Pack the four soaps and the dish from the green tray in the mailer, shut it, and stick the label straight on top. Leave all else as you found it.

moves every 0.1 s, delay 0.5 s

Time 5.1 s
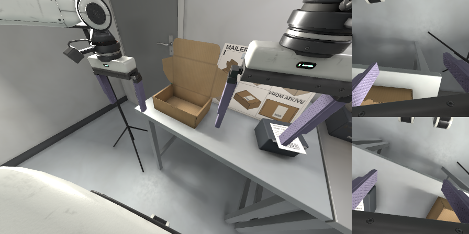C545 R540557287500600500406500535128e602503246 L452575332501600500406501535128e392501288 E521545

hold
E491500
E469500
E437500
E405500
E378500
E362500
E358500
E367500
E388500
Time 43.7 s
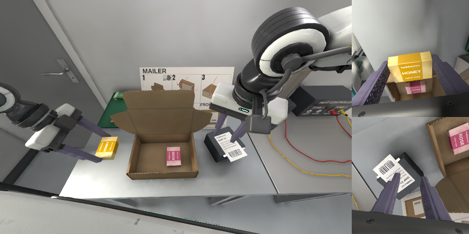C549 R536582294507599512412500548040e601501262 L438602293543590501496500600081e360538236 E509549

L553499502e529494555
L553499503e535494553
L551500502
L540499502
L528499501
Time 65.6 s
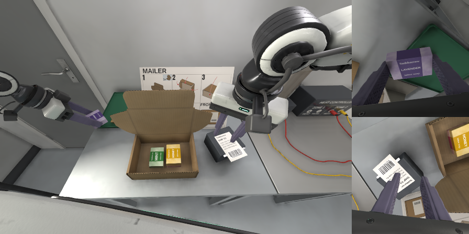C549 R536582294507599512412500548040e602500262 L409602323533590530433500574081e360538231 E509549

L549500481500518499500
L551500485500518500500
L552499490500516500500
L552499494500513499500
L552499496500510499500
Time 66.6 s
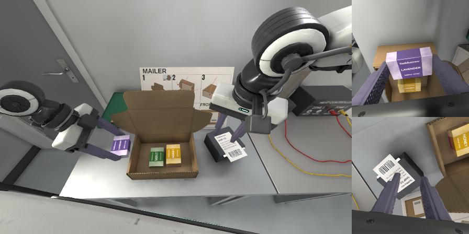C549 R536582294507599512412500548040e601500262 L453602295543590503492500600081e363538252 E509549

L508500500
hold
hold
hold
hold
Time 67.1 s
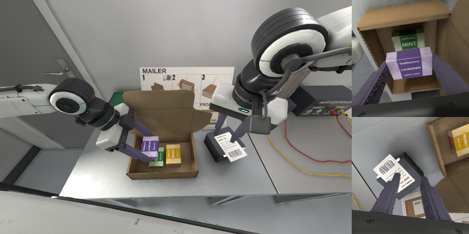C549 R536582294507599512412500548040e601501262 L475602294543590501496500600081e374537273 E509549

L499512500
L499525500
L500533500
L500534500
L500526500
L500514500
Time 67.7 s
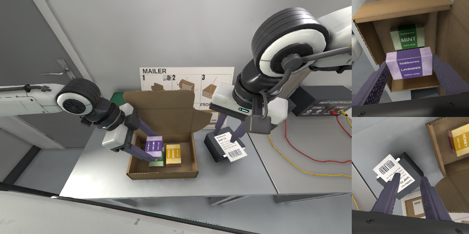C549 R536582294507599512412500548040e601501262 L478603294544590502496500600081e375538275 E509549

L500506500
hold
hold
hold
L500499500500500500510
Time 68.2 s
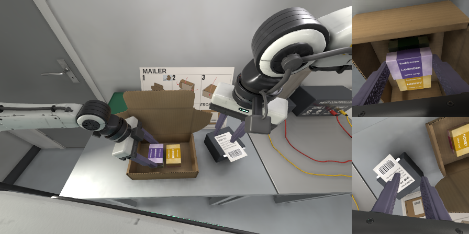C549 R536582294507599512412500548040e601501262 L478619294544590502496500600081e376544276 E509549

hold
hold
L500500500
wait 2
L499493500
L500479500
L498468500
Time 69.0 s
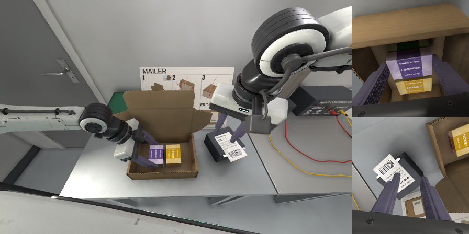C549 R536582294507599512412500548040e601501262 L478619294544590502496500600091e376544276 E509549

L493463500e493483492
L481469500
L466484500
L455496498
L450499497
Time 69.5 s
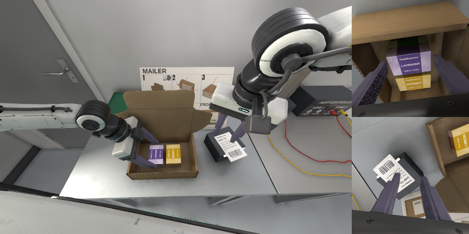C549 R536582294507599512412500548040e602501262 L477613294544590502496500600091e375541275 E509549

L449500495
L450501494
L450501495
L449501497499501502500
L449501501499501503500e500503469
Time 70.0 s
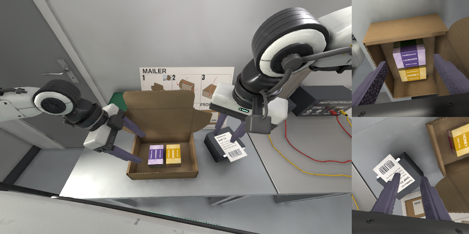C549 R536582294507599512412500548040e602501262 L461603294544590502496500600091e364538253 E509549

L450501506500500504500e501503479
L454501515500500504500e501501495
L461503527500500504500e500499513
L471505538499500504500e500499530
L482505545499500504500
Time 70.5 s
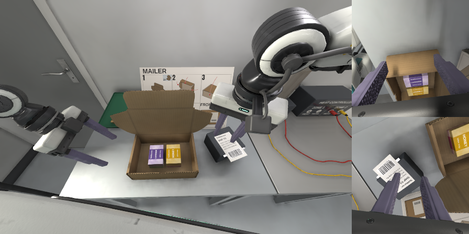C549 R536582294507599512412500548040e602501262 L433603292543590501496500600091e360538228 E509549

L492506549500500504500
L499506551501500504500
L505507551501500504500
L509508551501500504500
L512509551501500503500e520499549
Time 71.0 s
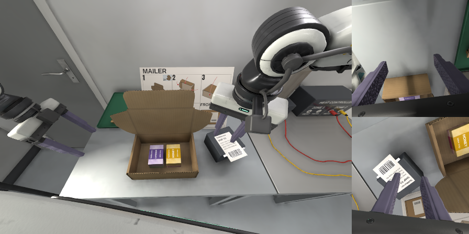C549 R536582294507599512412500548040e602501262 L412604305538592501496501600091e360538237 E509549

L515509550501499503500e523498548
L514508544
L511506533
L508504521
hold
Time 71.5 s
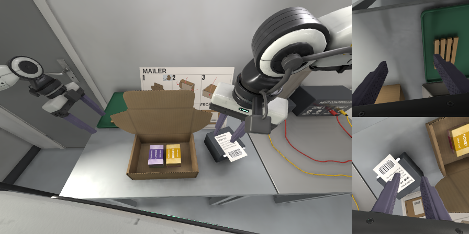C549 R536582294507599513412500548040e601500262 L412607330533594500497501600091e366538258 E509549

hold
hold
L503508501500500500481
L506517502
L508522501500501500500
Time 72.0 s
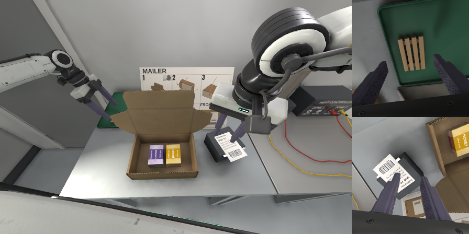C549 R536582294507599512412500548040e601501262 L418611350531595500496501600091e377539277 E509549

L508523501
L507522501
L507519501
L505514500
L503509500
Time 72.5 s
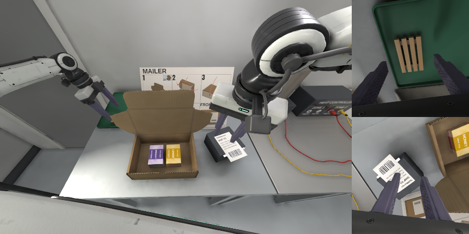C549 R536582294507599512412500548040e601501262 L419615350531595501496501600091e378540278 E509549

L501504500
hold
hold
L500500500500500500480
hold
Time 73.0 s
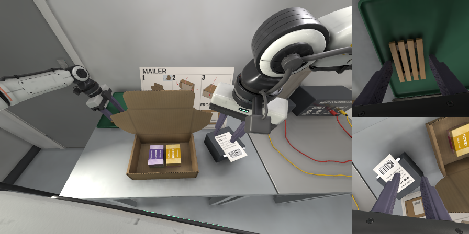C549 R536582294507599512412500548040e601501262 L423626350531595500497500600072e380544280 E509549

hold
hold
hold
hold
L500498500500500500493
L497489500500500500504e498492499
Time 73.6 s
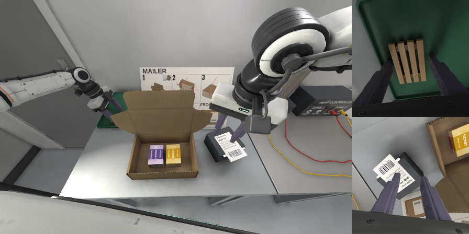C549 R536582294507599512412500548040e601501262 L423626351531595501497500600057e380544280 E509549

L494477498
L490471488
L486473476
L483478464
L483483455
L485486450
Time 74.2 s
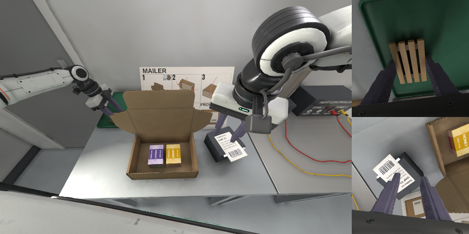C549 R536581294507599512412500548040e601500262 L422623350531595501497500600057e380542280 E509549

L490486449
L498488448
L508490449
L521491454
L532492460
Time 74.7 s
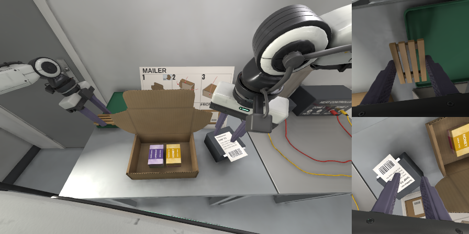C549 R536581294507599512412500548040e602500262 L414609330531595502497499600057e366538259 E509549

L541494469499500500500
L548497477
L552498484
L554499488
Re500500501 L555499492e513496544
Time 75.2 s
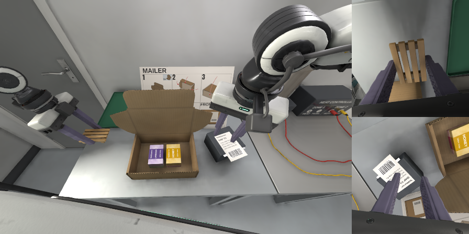C549 R536581294507599512412500548040e602500262 L419604306531595502497499600057e361538241 E509549

L555500494e519493550
L554500497
L554500498
L555499500500499499500
L553499501
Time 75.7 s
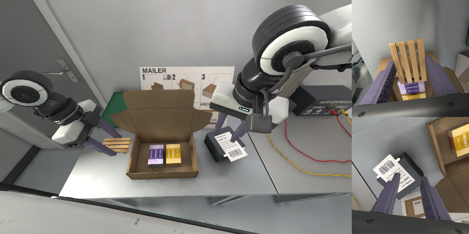C549 R536581294507599512412500548040e602501262 L449603295530595501497500600057e364537255 E509549

L542499501
L529500501e523496521
L514500500
hold
hold
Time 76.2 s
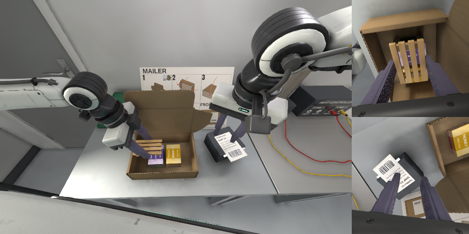C549 R536582294507599512412500548040e601501262 L479603294530595501496500600057e384536285 E509549

L500500500
L500502501
L500509501
L500517500
L500521499
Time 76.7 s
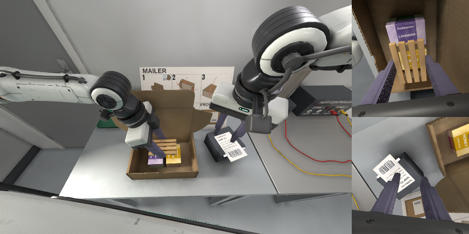C549 R536581294507599512412500548040e602501262 L486603294531595501496500600057e391534291 E509549

L499521500
L499515500
L500509500
L500504500
hold
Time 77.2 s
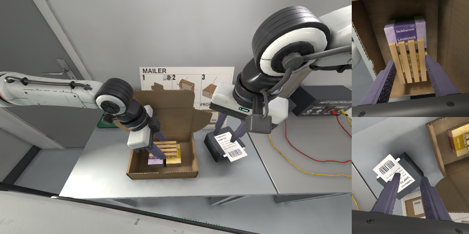C549 R536581294507599512412500548040e602501262 L487609295531595501496500600057e391538291 E509549

L500500500
hold
L500500500500500500515
hold
hold
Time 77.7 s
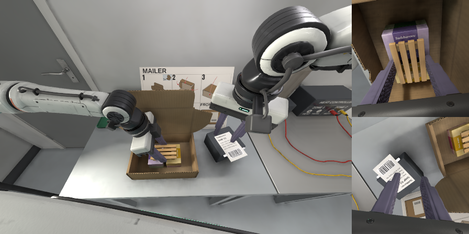C549 R536581294507599512412500548040e602501262 L486614295531595501496500600057e391540291 E509549

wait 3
L500498500
L500486500
L498472500
L490463500500501502500
L480459500500500505500
L471458499500500507500e489475488
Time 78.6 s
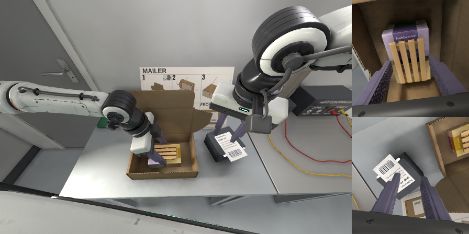C549 R536581294507599512412500548040e602501262 L486614295531595501496500600072e391540291 E509549

L466459499499500509500e486476486
L464461499499500509500e490480486
L465463499499500509500e490482486
L472470500499500507500e494487490
L480479500499500505500
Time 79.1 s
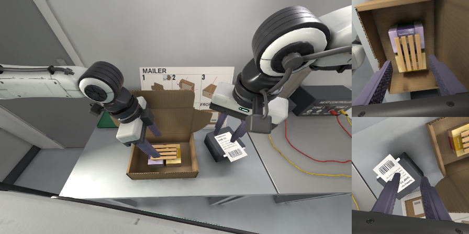C549 R536582294507599512412500548040e602501262 L478594294525597502496499600072e386530287 E509549

L489489500499500504500
L497497500500500502500
L500500500
hold
B499500501
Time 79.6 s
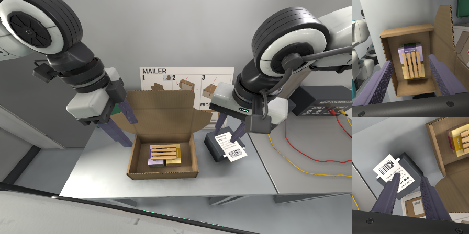C549 R536582294507599512412500548040e602501262 L462576294512599500496500600072e381522280 E509549

B492500505
B478500513
B463499522
B451499530
R499499498 B445498534
B444498534
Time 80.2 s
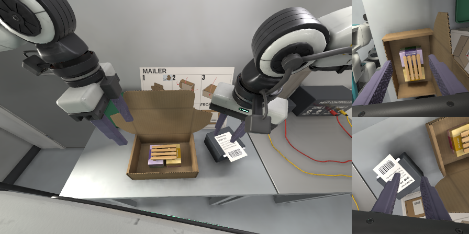C549 R536582294507599512412500548040e601501262 L461575294510599500496500600072e381522279 E509549

B447498532
B455499528
B466500521
B481500512
R501501502
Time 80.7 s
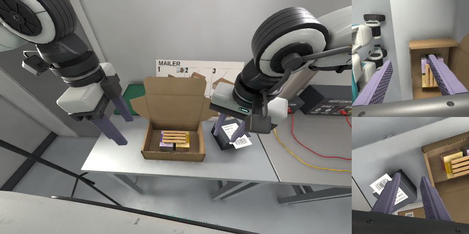C549 R536582294507599512412500548040e600501261 L461575294511599500496500600072e380522276 E509549

hold
hold
hold
hold
hold
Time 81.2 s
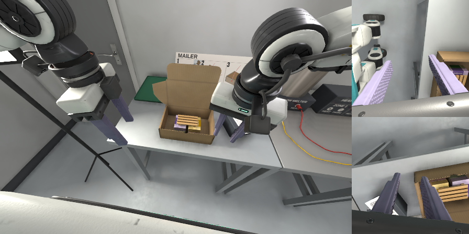C549 R536582294507599513412500548040e602501263 L461575294511599501496499600072e382522281 E509549

hold
R503497508500505501510 L502498510500501500478
R507494516499511501500 L505496521500502501500
R511492524498515502500 L507496530500502501500
R512491528499518503500 L508495535500502501500
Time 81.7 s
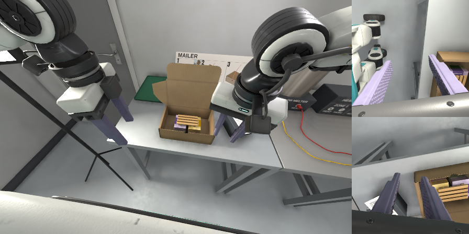C549 R536582294507599512412500548040e602501263 L461575294511599500496500600072e381522280 E509549

R512489529499519503500 L508494537501502501500
R512489528499519502500 L509494537501503501500
R512490529499519502500e494498504 L509494538501503501500e520494513
R512490530499519502500e493497504 L508494538501502501500e521493513
R512489529499519502500 L508494537501502501500e522495513
